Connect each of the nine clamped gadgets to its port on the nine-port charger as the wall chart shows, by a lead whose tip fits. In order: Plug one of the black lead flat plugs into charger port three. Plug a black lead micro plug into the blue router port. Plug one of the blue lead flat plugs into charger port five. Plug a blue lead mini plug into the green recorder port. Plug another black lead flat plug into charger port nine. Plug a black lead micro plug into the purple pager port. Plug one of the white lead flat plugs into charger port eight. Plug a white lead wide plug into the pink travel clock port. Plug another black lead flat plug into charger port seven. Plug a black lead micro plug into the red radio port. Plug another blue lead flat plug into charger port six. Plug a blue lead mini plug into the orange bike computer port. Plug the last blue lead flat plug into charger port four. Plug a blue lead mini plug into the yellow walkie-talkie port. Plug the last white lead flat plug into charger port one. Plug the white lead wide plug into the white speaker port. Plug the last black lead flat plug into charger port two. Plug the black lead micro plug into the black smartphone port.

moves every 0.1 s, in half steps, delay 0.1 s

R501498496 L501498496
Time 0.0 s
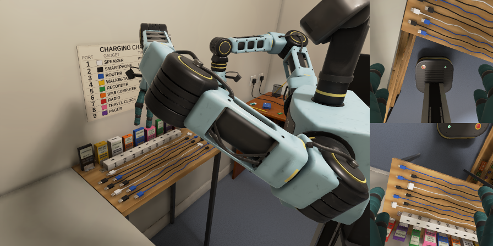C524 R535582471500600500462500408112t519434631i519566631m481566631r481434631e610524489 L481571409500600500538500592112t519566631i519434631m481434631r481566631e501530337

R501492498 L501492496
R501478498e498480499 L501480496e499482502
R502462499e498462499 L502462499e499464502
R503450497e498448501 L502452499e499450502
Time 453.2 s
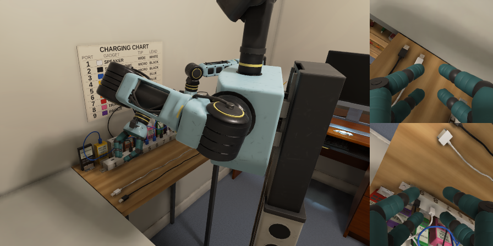C524 R509613506491600501489500401028t519478631i519522631m481519631r481482631e588551523 L451620423462574444407472525016t519516631i519484631m481483631r481516631e464543386

L488530449463528498500
L490534449461526497500
L491536454461526499500
L495542459461526497500
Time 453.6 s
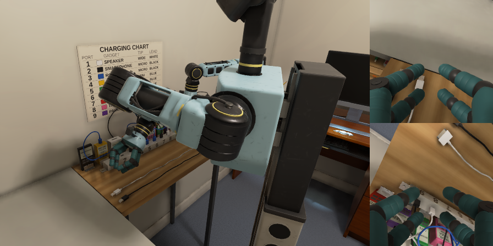C524 R509613506491600501489500401028t519478631i519522631m481519631r481482631e588551523 L448625414453560435413482546016t519516631i519484631m481483631r481516631e464547387

L498546464463528498500
L505552476463526498500
L507550490467524499500e522566525
L509536498478516498500
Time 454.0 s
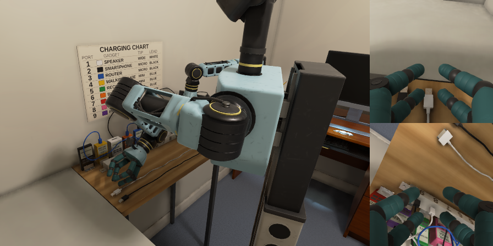C524 R509613506491600501489500401028t519478631i519522631m481519631r481482631e588551523 L447633408443545431421496562016t519516631i519484631m481483631r481516631e467554391

hold
L502504499498504499500
L501500496
hold
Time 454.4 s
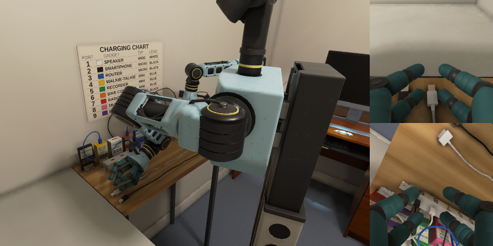C524 R509613506491600501489500401028t519478631i519522631m481519631r481482631e588552523 L448636409440541431425501566016t519516631i519484631m481483631r481516631e469560393

hold
L498512499502492501500e502524499
L498524501499484502500e506546493
L498532499e508554494
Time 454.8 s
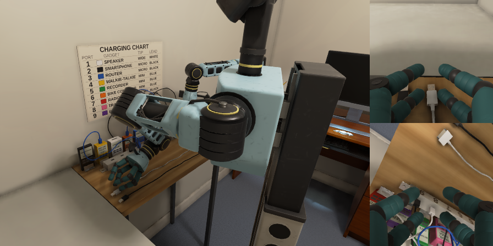C524 R509613506491600501489500401028t519478631i519522631m481519631r481482631e588551523 L448637409441541430424500564016t519516631i519484631m481483631r481516631e469561393

L501530498e508542494
L501520496
L501508496502500501500
hold
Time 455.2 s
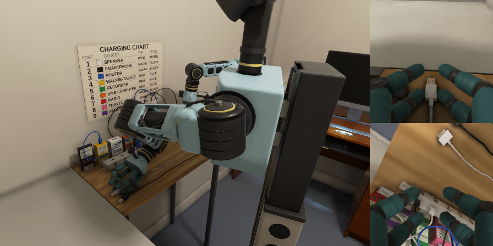C524 R509613506491600501489500401028t519478631i519522631m481519631r481482631e588551523 L448642409444540427420500561016t519516631i519484631m481484631r481516631e470569392

L501504498
hold
Lr500501500
hold
Lm500508500r500492500
Lm500516494r500484494
hold
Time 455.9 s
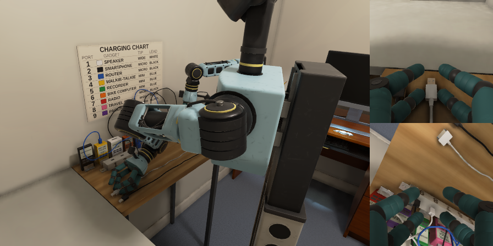C524 R509613506491600501489500401028t519478631i519522631m481519631r481482631e587551523 L448642409444540427420500561016t519516631i519484631m481484631r481516631e470569392

Lr500488494
Lm499514494r500490495
Lm499514494
Lm499513494
Lm498513495
Lm498513495
L501504498m498512495r500491496
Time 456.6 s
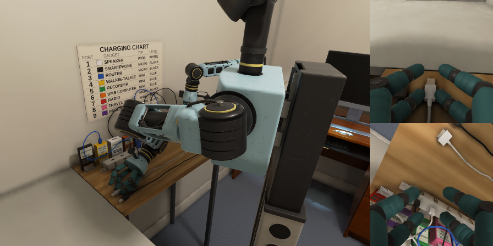C524 R509613506491600501489500401028t519478631i519522631m481519631r481482631e587551523 L448642409445540427420500561016t519516631i519484631m481484630r481512630e470569392

Lm498512495
Lm498512496
Lm498511496
Lm497511496
Rm500503500r500496500 L500498500m497510496
L501468502m497510496
L504432507504502499500m497510496
L501396511506508500500m496511496r500490496
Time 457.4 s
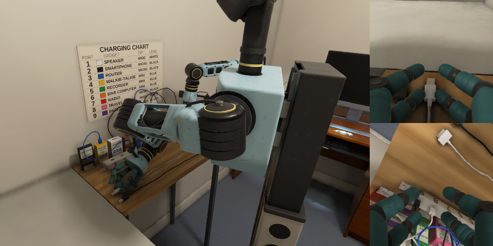C524 R509613506491600501489500401028t519478631i519522631m481521631r481479631e587551523 L447639409444540427421500561016t519516631i519484631m481484630r481512630e469568392

Rm500501500e500502500 L499376512511512499500m496510496e473398478
L494368513511516499500m496510496r501490496e483378479
L490366512513516498500m496510496r501490496e497366480
L486366513511516497500m496510497r501490496e511364478
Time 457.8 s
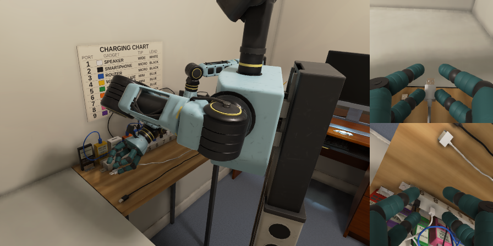C524 R509613506491600501489500401028t519478631i519522631m481522631r481478631e588551523 L447616412439546436427496568016t519516631i519484631m481485630r481512630e464546387

L484366512513516498500m496510497r501490496e522364473
L482366513513516498500e534368468
L482366513513516498500e540380464
L483368516511516497500e534402454
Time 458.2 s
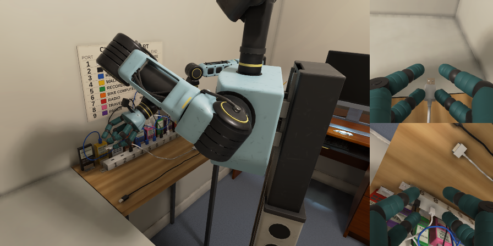C524 R509613506491600501489500401028t519478631i519522631m481522631r481478631e588551523 L444596415434552446433492574016t519516631i519484631m481484631r481512630e467527383

L486368519511516497500e527422450
L488372519513516498500e532430453
L489376522513516499500e539432459
L495388524511514499500e537446467
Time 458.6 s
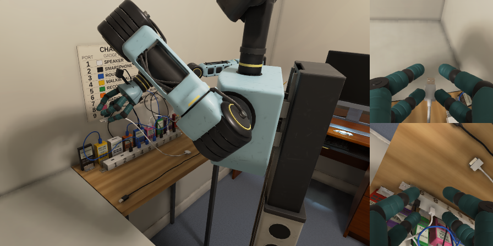C524 R509613506491600501489500401028t519478631i519522631m481522631r481478631e588551523 L441573419430557457440488579016t519516631i519484631m481484631r481512630e473512374

L500398523511514499500e528462475
L504414522509512498500e520474481
L504426522508510500500e517480486
L508436521506508500500e514486494
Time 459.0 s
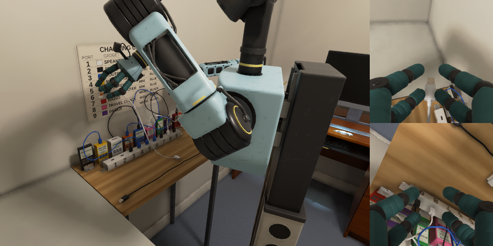C524 R509613506491600501489500401028t519478631i519522631m481522631r481478631e588551523 L441556424428560466447483583016t519516631i519484631m481484631r481512630e478503368

R496500493 L508442521506508500500e515488498
R475510472498494506500 L511446520506508500500
R449522446498486514500 L511448520506506500500
R435532421499480518500 L511452518
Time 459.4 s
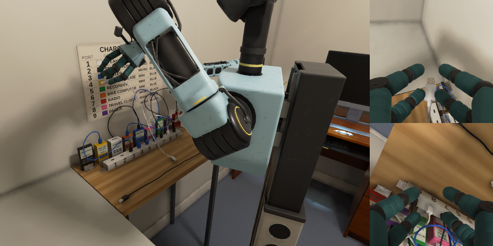C524 R506614504489599501491500400028t519478631i519522631m481522631r481478631e586552524 L442546428427562472451480585016t519516631i519484631m481484631r481512630e481501368

R437534407498478520500 L510454517
R444532398498478522500 L512454516
R452532392498480522500 L512454516
R457532390498480522500e421530506 L513454512
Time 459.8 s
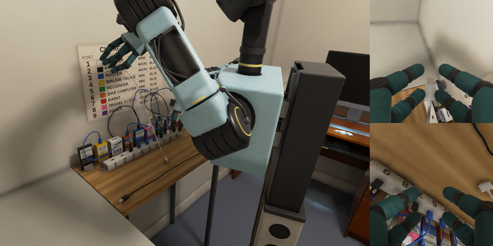C524 R495620489478598498504499400028t519478631i519522631m481522631r481478631e574557527 L444538432427563473451480585016t519516631i519484631m481484631r481512630e483500369

R461532389498480520500e416536501 L511456512
R466530388498480520500e414540494 L509456511
R472528390497482518500e418546489 L509458511
R483524399497484516500e427542485 L511458512
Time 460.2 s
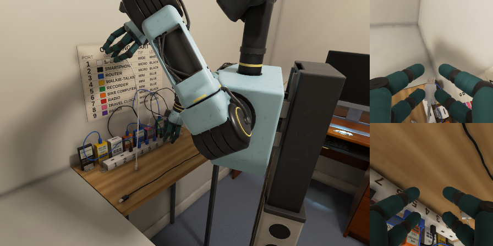C524 R487625470468594494515499401028t519478631i519522631m481522631r481478631e559563528 L445530434427563473451480585016t519516631i519484631m481484631r481512630e486499372

R493518415498488514500 L512458510
R504512430499490510500 L512456508
R507508446 L510458507
R506504466499496504500 L507472504
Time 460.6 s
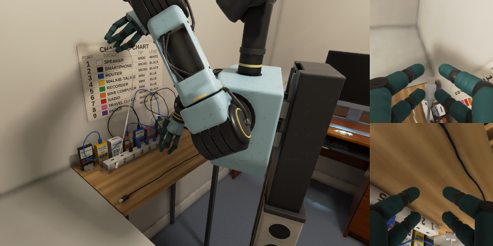C524 R486629456461592491522500403028t519478631i519522631m481522631r481478631e548570525 L447523437427563473451480585016t519516631i519484631m481484631r481512630e489499375

L504486501
R502500494
hold
hold
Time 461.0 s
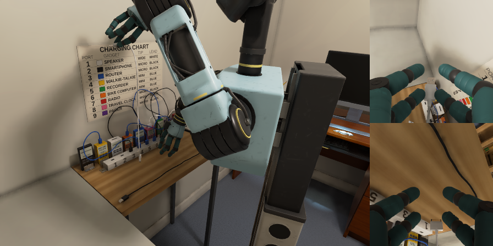C524 R486629453461591490524500403028t519478631i519522631m481522631r481478631e545572524 L448520437427562473451480585016t519516631i519484631m481484631r481512630e490499377

hold
hold
hold
hold
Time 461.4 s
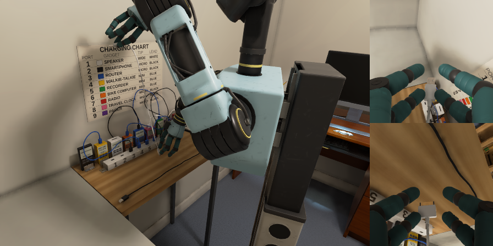C524 R486629453461591490524500403028t519478631i519522631m481522631r481478631e545572524 L448520437427562473451480585016t519516631i519484631m481484631r481512630e490499377

hold
hold
hold
hold
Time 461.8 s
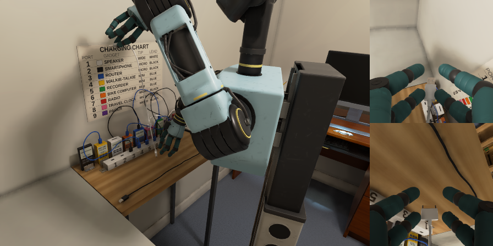C524 R486629453461591490524500403028t519478631i519522631m481522631r481478631e545572524 L448520437427562473451480585016t519516631i519484631m481484631r481512630e490499377

hold
hold
hold
hold
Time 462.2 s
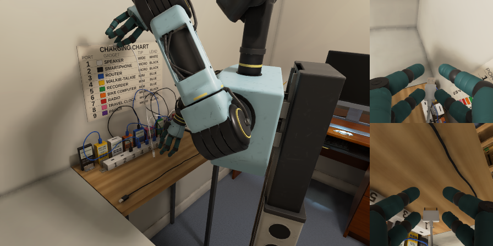C524 R486629453461591490524500403028t519478631i519522631m481522631r481478631e545572524 L448520437427562473451480585016t519516631i519484631m481484631r481512630e490499377

hold
hold
hold
hold
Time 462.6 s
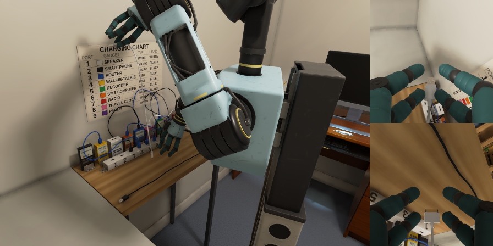C524 R486629453461591490524500403028t519478631i519522631m481522631r481478631e545572524 L448520437427562473451480585016t519516631i519484631m481484631r481512630e490499377

hold
hold
hold
hold
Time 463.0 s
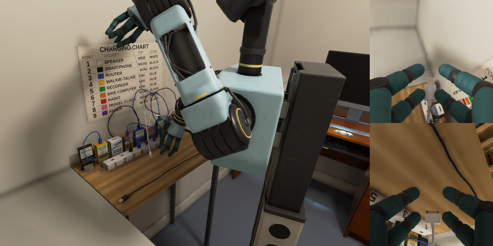C524 R486629453461591490524500403028t519478631i519522631m481522631r481478631e545572524 L448520437427562473451480585016t519516631i519484631m481484631r481512630e490499377

hold
hold
hold
hold
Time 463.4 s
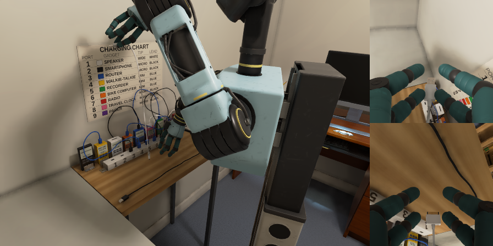C524 R486629453461591490524500403028t519478631i519522631m481522631r481478631e545572524 L448520437427562473451480585016t519516631i519484631m481484631r481512630e490499377

hold
hold
hold
hold
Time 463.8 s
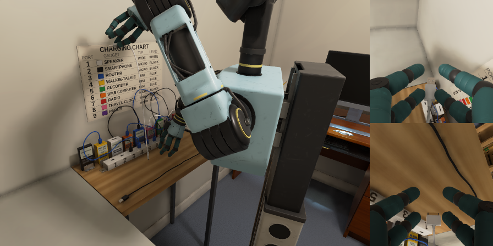C524 R486629453461591490524500403028t519478631i519522631m481522631r481478631e545572524 L448520437427562473451480585016t519516631i519484631m481484631r481512630e490499377

hold
hold
hold
hold
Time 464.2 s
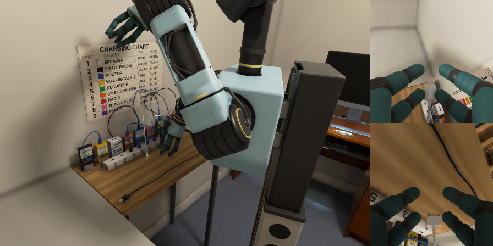C524 R486629453461591490524500403028t519478631i519522631m481522631r481478631e545572524 L448520437427562473451480585016t519516631i519484631m481484631r481512630e490499377

hold
hold
hold
hold
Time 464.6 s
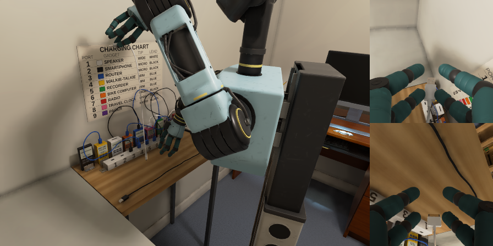C524 R486629453461591490524500403028t519478631i519522631m481522631r481478631e545572524 L448520437427562473451480585016t519516631i519484631m481484631r481512630e490499377

hold
hold
hold
hold
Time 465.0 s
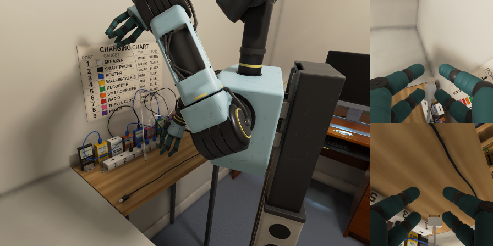C524 R486629453461591490524500403028t519478631i519522631m481522631r481478631e545572524 L448520437427562473451480585016t519516631i519484631m481484631r481512630e490499377

hold
hold
hold
hold
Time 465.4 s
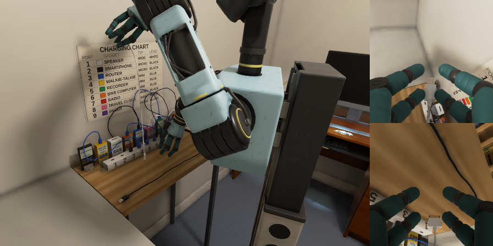C524 R486629453461591490524500403028t519478631i519522631m481522631r481478631e545572524 L448520437427562473451480585016t519516631i519484631m481484631r481512630e490499377

hold
hold
hold
hold
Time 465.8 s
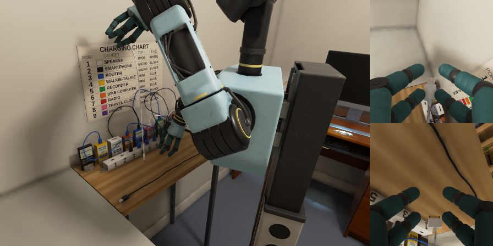C524 R486629453461591490524500403028t519478631i519522631m481522631r481478631e545572524 L448520437427562473451480585016t519516631i519484631m481484631r481512630e490499377

hold
hold
hold
hold
hold
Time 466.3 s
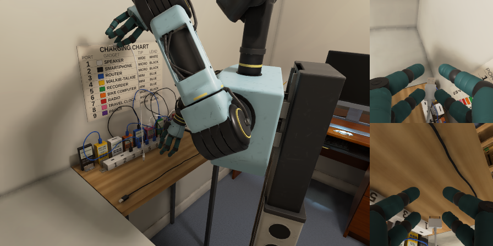C524 R486629453461591490524500403028t519478631i519522631m481522631r481478631e545572524 L448520437427562473451480585016t519516631i519484631m481484631r481512630e490499377

hold
hold
hold
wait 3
R473500484500506500500
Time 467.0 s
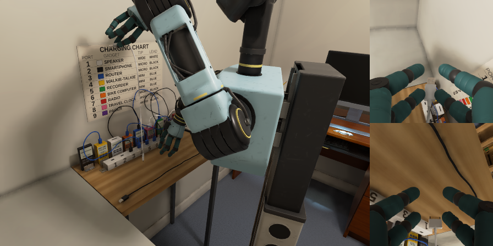C524 R486629453461591490524500403028t519478631i519522631m481522631r481478631e545572524 L448520437427562473451480585016t519516631i519484631m481484631r481512630e490499377

R446502472500510500500
R427504464502514501500
R426504466502512501500
R439504474501508502500
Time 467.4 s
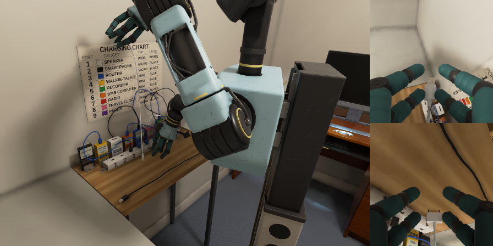C524 R475630448460592493517500401028t519478631i519522631m481522631r481478631e534575519 L447520437427562473451480585016t519516631i519484631m481484631r481512630e490499377

R455502483499504502500
R474500490
hold
hold
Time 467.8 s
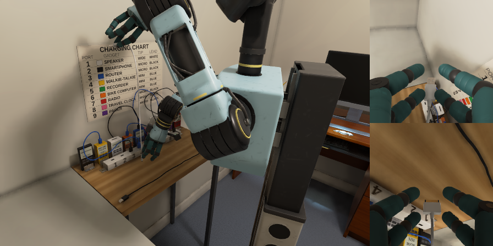C524 R469630446460591494515500401028t519478631i519522631m481522631r481478631e529576516 L448520437427562473451480585016t519516631i519484631m481484631r481512630e490499377

hold
hold
hold
hold
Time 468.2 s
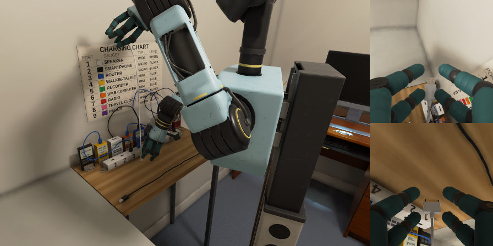C524 R469630446460591494515500401028t519478631i519522631m481522631r481478631e529576516 L448520437427562473451480585016t519516631i519484631m481484631r481512630e490499377

hold
hold
hold
hold
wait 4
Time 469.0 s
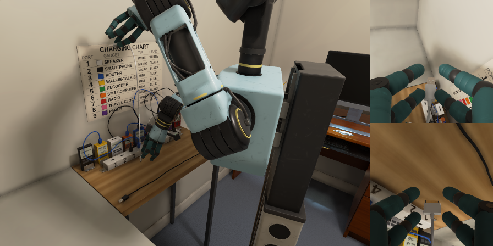C524 R469630446460591494515500401028t519478631i519522631m481522631r481478631e529576516 L448520437427562473451480585016t519516631i519484631m481484631r481512630e490499377

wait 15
R492500493500508500500
R484502489500514500500
R486502490500514500500
hold
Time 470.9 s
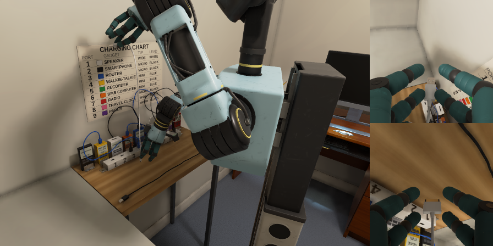C524 R467631446459591496510500401028t519478631i519522631m481522631r481478631e527577515 L448520437427562473451480585016t519516631i519484631m481484631r481512630e490499377

hold
hold
hold
hold
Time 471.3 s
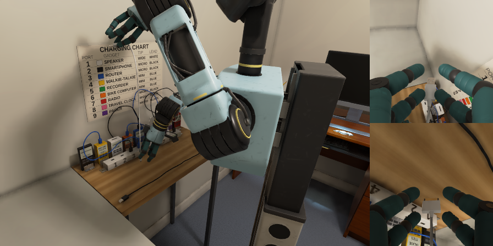C524 R467631445459591497508500400028t519478631i519522631m481522631r481478631e526577514 L448520437427562473451480585016t519516631i519484631m481484631r481512630e490499377

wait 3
R501498498
Rm500491500r500509500
Rm500490500r500510500
Rm500490499r500510499
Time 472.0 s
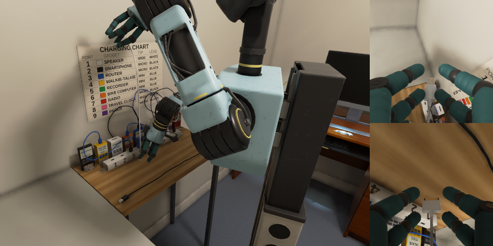C524 R467631445459591496508500400028t519478631i519522631m481521631r481479631e526577514 L448520437427562473451480585016t519516631i519484631m481484631r481512630e490499377

Rm500489498r500511498
Rm500491498r500509498
Rm500489497r500511497
Rm500487496r500512497
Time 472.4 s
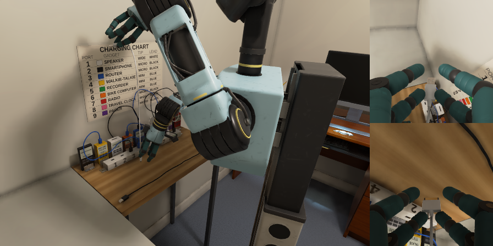C524 R467631445459591496508500400028t519478631i519522631m481513631r481487631e526577514 L448520437427562473451480585016t519516631i519484631m481484631r481512630e490499377

hold
hold
Rm500488496r500513495
hold
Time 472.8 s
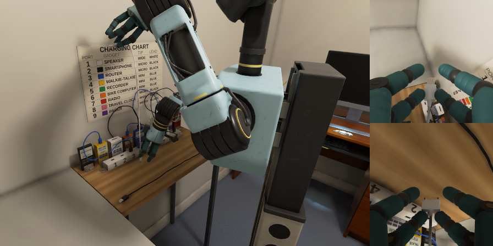C524 R467631445459591496508500400028t519478631i519522631m481512632r481487633e526577514 L448520437427562473451480585016t519516631i519484631m481484631r481512630e490499377

hold
R500486494500508500500 L495508488511490497500e495498494
R496472491500516500500 L487518482520480495500
R493462488500522500500 L483524474529470494500
